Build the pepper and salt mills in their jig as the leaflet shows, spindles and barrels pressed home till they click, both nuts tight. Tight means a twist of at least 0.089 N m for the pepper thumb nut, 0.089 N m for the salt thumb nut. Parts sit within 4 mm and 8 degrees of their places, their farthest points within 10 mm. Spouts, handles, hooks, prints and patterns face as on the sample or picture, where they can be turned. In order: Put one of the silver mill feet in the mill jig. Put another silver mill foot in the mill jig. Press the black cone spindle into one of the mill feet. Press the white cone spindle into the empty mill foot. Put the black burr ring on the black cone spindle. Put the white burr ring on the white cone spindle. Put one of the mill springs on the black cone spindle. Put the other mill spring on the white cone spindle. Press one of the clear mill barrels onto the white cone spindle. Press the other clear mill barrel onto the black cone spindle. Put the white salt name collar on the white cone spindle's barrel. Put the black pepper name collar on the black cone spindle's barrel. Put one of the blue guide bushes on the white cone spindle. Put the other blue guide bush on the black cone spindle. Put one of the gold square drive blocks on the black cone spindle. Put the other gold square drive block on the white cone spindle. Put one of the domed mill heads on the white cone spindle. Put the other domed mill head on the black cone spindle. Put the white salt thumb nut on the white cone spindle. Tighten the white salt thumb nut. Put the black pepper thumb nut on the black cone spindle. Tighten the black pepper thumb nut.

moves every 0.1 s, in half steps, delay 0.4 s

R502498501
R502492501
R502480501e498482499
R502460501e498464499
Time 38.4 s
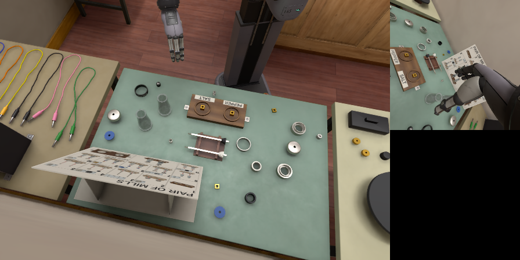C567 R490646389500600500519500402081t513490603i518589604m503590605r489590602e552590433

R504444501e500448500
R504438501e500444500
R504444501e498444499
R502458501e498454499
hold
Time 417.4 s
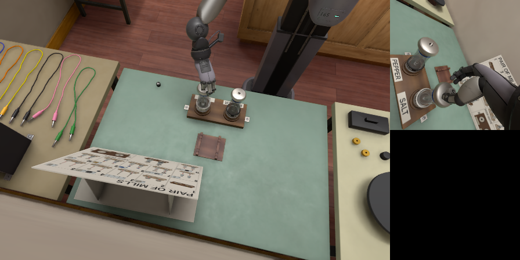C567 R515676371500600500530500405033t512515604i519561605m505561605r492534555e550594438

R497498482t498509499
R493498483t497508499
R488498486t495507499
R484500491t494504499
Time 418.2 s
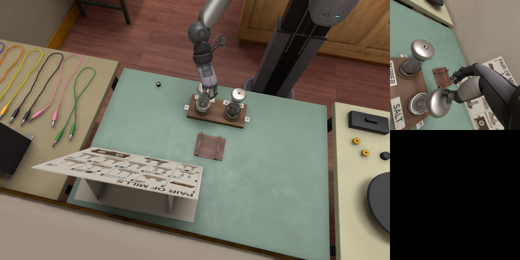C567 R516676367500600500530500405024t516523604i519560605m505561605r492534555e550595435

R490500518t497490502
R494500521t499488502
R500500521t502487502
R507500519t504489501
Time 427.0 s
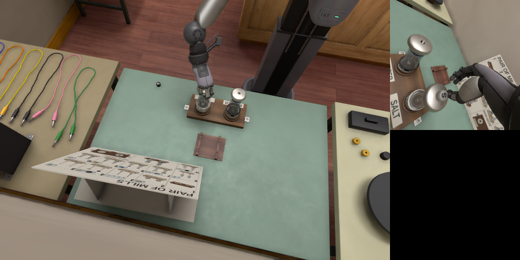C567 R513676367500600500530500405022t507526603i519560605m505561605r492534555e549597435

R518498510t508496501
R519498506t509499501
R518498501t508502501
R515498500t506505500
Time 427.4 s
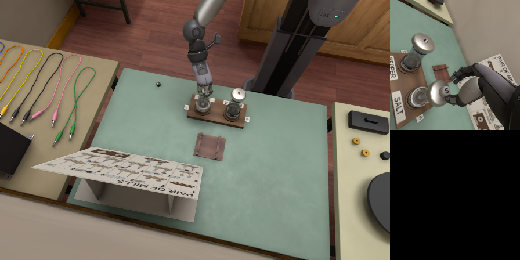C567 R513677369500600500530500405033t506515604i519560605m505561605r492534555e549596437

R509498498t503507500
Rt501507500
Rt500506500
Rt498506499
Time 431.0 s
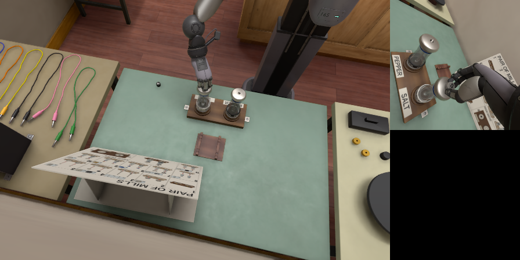C567 R513676374500600500530500405011t512526604i521550605m504549605r492534552e548595439

R502498501502526501500r500500498
R502498501502538501500
R502498501500546500500
R502498501500550500500i497487495r500501499
R502498501500550500500
R504498501499548502500
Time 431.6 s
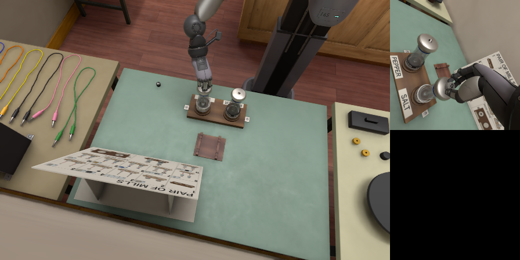C567 R513676374500600500524500403011t512526604i521550605m504549605r492534549e549594440

R504498501499546502500
R504498501500544500500i497486495r499501499
R502498501500540500500
R502498501500538500500
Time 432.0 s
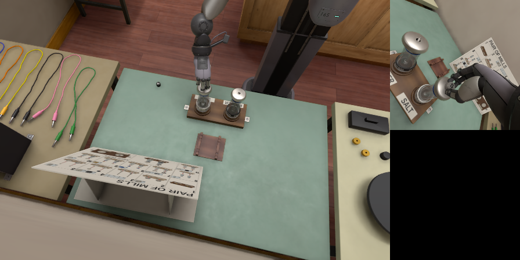C567 R513676374500600501499501400010t512526604i521550605m504549605r492535548e553590440

R502498501502538501500
R504498501502538501500
R504498501502538501500
R504498501500538500500
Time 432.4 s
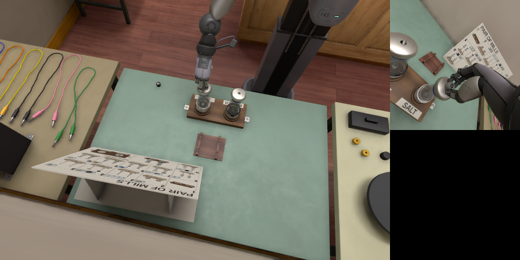C567 R513676374500600500474500403010t511526604i521549605m504549605r491536547e557587439

R502498501500538500500t506525489i496485493m501488494
R504498501500538500500t506523491i496486494m501489495
R504498501500534500500
R504498499500524500500t506527489i495484493m500488494
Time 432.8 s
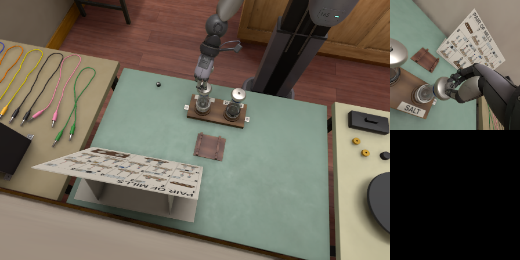C567 R513676374500600501455501411010t511527604i521549605m504549605r491536547e562584435

R504498499500514500500t507530486i496482492m500487493
Rt507533483i496480490m499485491
Rm498486492
Ri491482490m496485491
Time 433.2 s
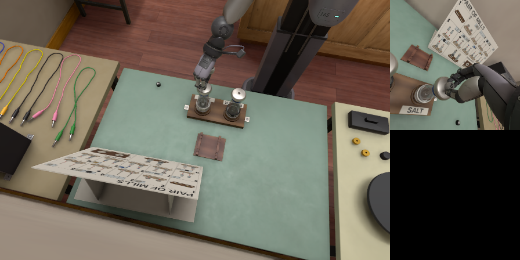C567 R512676374500600501437501422010t511526604i521550605m505549605r491536547e568584429

Rt509530486i493483492m498486493r500501500
Rt510524490i494484493m503492496
Rt508519492i495485494
Rt500507498i499493498m498497499r500499500
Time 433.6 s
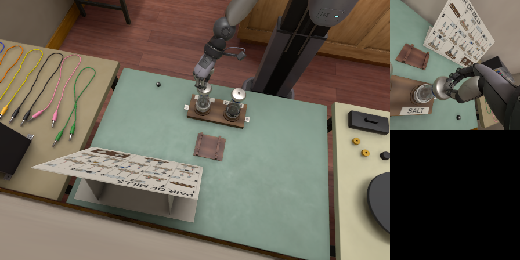C567 R512676374500600500432500427009t510527604i524548605m507550605r491536547e571584427

Rt497500499i500498499m497500499r500499500
Rt497499499i500500499m497502499
Rt499498499i500502499m498503499
Rt500497500i500503500m498504500
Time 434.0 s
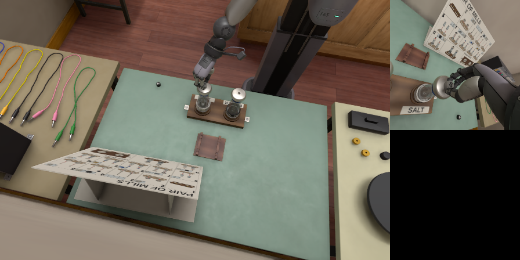C567 R512677374500600500432501427008t512528604i523551606m504545603r491537547e571584427

Rt502492501i499510500m499512502r500499504
Rt504492501i498508500m503514502
Rt503495501m504509502r501499505
Rt502499501i498502501r501499505
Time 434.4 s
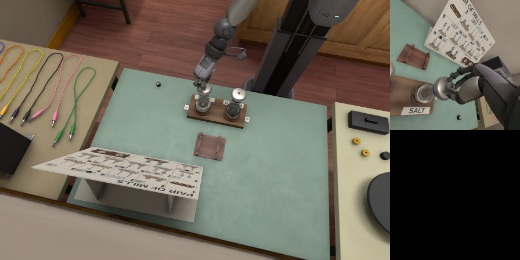C567 R513677374500600501432501426012t508525603i523551605m501547603r491536547e571584427

Ri499501500m503500500
Ri499500500r500500503
hold
hold
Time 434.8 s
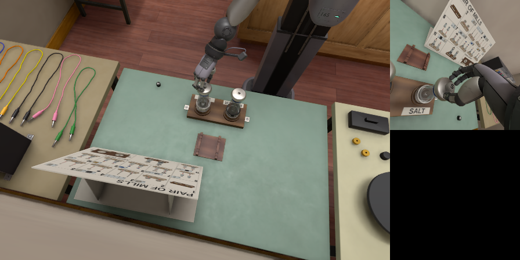C567 R513676373500600500432501426030t512517604i521560605m502561605r491535551e571584427

Rt501506500i500495500m500496500
hold
Rt500506499i500495500m500496500
Rt500505500i500495500m500496500
Rt500504500i500495500m500496500
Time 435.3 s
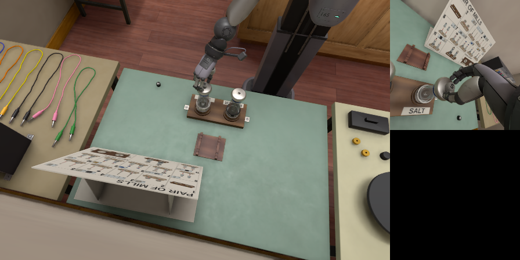C567 R513676374500600501432501426030t512518605i520560605m505560605r492534555e571584427

Rt500499500i500495500m500496500
Ri500495500m500496500
R502498501i499500500m500496501
Rt500499500m500495500
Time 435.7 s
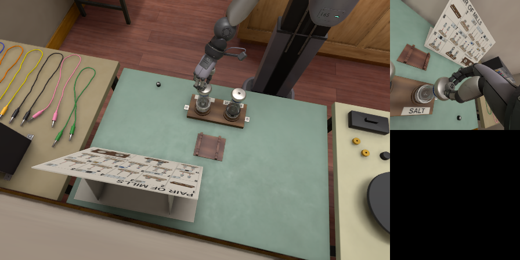C567 R513676374500600501432501426019t513524604i520555605m505556605r492534555e571584427

Rt500507499i499495499m500498499
Rt502520493i499488496m500492495r500500498
Rt503530488i498483494m499487493
Rt503525490i497486494m499489494r500500497
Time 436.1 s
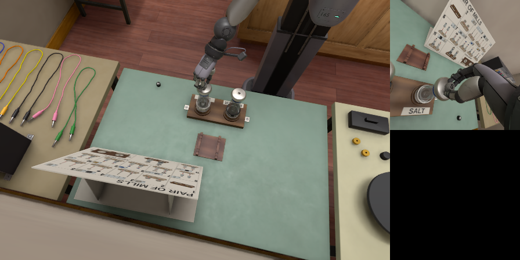C567 R513676373500600500432501426016t513523605i520551606m505551606r492534555e571584427

Rt502523491
Ri496488495r500500498
Rr500500498
hold
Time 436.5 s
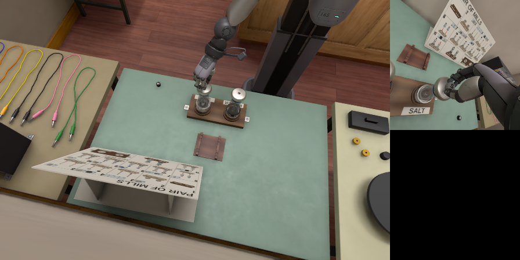C567 R513676374501600501432501426011t513526604i521548605m504550605r492534554e571584427

Rr500500498
R501498502500502500500
R501498502500514500500r500500498
R501498502500528500500
R501498502500540500500t504526488i497485493m501488493r500501498
R501498502500546500500t504529486i497483493m501486493e589534420
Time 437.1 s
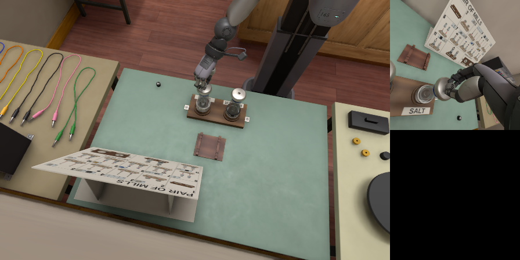C567 R513676373500600501433501426011t512526604i520549605m504550605r492534550e571584427

R501498502500548500500t504532484i497481492m500485492
R502498501500550500500t503526489i497484494m499487494r500501499
R502498501500548500500t503523491i498486494m498489495
R502498501499546502500t504526489i500483493m499488494
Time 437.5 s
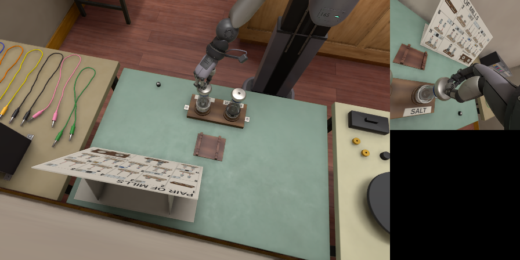C567 R513677374501600500424501434011t512526604i520550605m504550605r492534548e576585422

R502498501499542502500t505530486i498482492m498486493
R502498501500540500500t504523490i496487494m499489494
R502496501500540500500t505523490i494490495e538552470
R501498502500540500500t506526488i493491495m500487493
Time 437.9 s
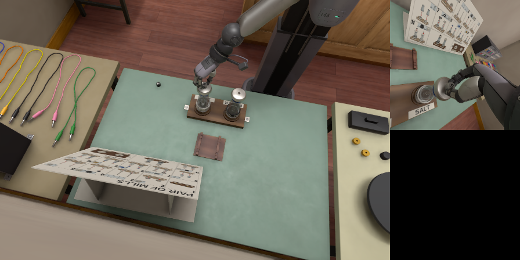C567 R512676374501600500410501457012t512526604i519550606m506551605r492536547e591593409

R501498502500538500500t506524490m500487494
R501498504500538500500t505527488i497486494m500485493e518542482
R501496504500538500500t504530485i497483492m500484492e510534486
R501498504500538500500t502524490i498487494m499487494
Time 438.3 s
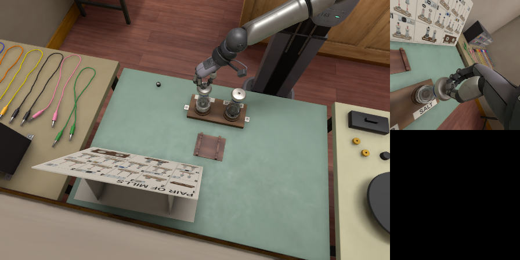C567 R513677373501600500402501479010t511527604i521547605m505551605r492536547e600603402

R503498505502538501500
R503496505502536501500t502527487i499485493m501487493
R503496505499526502500t501526488i498486494m500488494
Rt501528487i496486494m500487493
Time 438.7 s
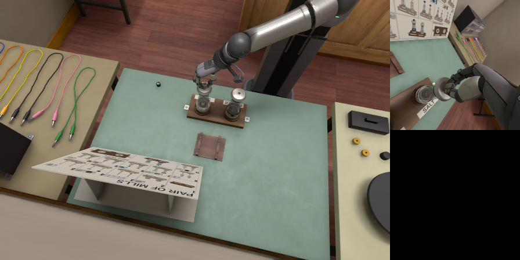C567 R513677373501600500400501500010t514527604i520548605m506551605r492536547e603610399

R501496502499506502500t500523491i495489496m499489495
R501496502500502500500t501524490i496488495m500488495
Rt501527487i497485493m499486493
Rt502530485i497484492m499485492
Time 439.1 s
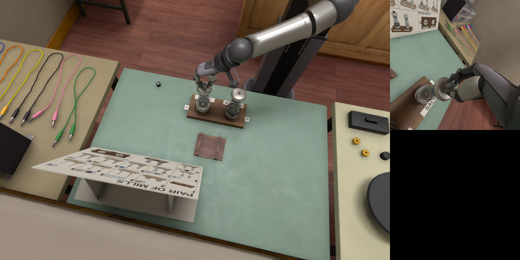C567 R512677374501600500402501519010t515527604i522547604m505551605r492536547e604615397

Rt501516494i498492497m499492496
Rt500499500i501500500m500500501
Rt500498500i502501500m501502500
R503498503t499498500i501502500m501503500
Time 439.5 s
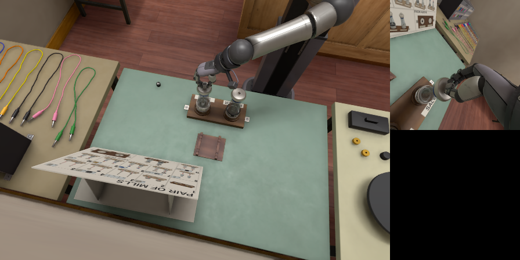C567 R512676373500600500402500522010t514527604i520548605m506551605r492536547e604616397

Rt499497500i500503500m500504500
Rt499493500i500509500m500508500r500499502
Rt498493500i500511500m500507500r500499504
Rt498496500i500507500r500499504
